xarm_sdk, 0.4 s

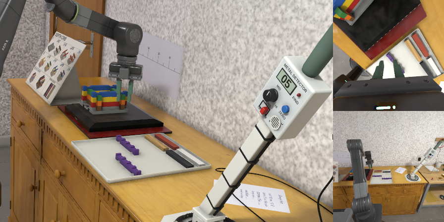R 611 66 156, 1 0 -100, 83 -55 0, 26. Base. Camera -39 -1327 559, 49 83 -27, 87 -48 10
arm.set_servo_cartesian([610.8, 66.1, 155.8, 179.8, -0.2, 56.5])
arm.set_gripper_position(202)
base.move(0.0, 0.0, 0.0)

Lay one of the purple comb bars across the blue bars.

arm.set_servo_cartesian([599.3, -2.4, 105.9, 179.8, 0.1, 82.2])
base.move(0.0, 0.1, 0.0)
